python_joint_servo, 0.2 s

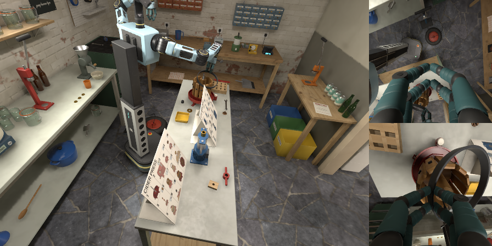R joints 67 54 -66 75 -95 101 -20, 496 -352 284, -21 11 -97, -77 -63 10, 0, tips 19 -5 129, 19 9 131, -19 9 131, -19 -5 129. L joints 137 60 -97 105 -56 115 67, 371 261 602, 0 0 -100, 96 27 0, 0, tips 19 5 130, 19 -8 131, -19 -6 131, -19 7 130. Torso joints 923. Base. Camera -816 -1237 1022, 57 49 -66, 69 -73 6
right.servo_j([1.164, 0.944, -1.148, 1.314, -1.652, 1.757, -0.347])
right.gripper.move(0.000)
right.move_thumb(0.019, -0.005, 0.129)
right.move_index(0.019, 0.009, 0.131)
right.move_middle(-0.019, 0.009, 0.131)
right.move_ring(-0.019, -0.005, 0.129)
left.servo_j([2.396, 1.041, -1.693, 1.834, -0.981, 2.015, 1.173])
left.gripper.move(0.000)
left.move_thumb(0.019, 0.005, 0.130)
left.move_index(0.019, -0.008, 0.131)
left.move_middle(-0.019, -0.006, 0.131)
left.move_ring(-0.019, 0.007, 0.130)
torso.move(0.923)
base.move(0.000, 0.000, 0.000)

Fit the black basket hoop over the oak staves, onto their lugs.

right.servo_j([1.246, 0.916, -1.134, 1.284, -1.643, 1.864, -0.335])
right.move_thumb(0.018, 0.020, 0.113)
right.move_index(0.019, -0.034, 0.093)
right.move_middle(-0.019, -0.034, 0.095)
right.move_ring(-0.019, 0.031, 0.099)
left.servo_j([2.396, 1.043, -1.692, 1.836, -0.982, 2.015, 1.173])
left.move_thumb(0.019, 0.003, 0.130)
left.move_index(0.019, -0.004, 0.129)
left.move_middle(-0.019, -0.003, 0.129)
left.move_ring(-0.019, 0.003, 0.129)
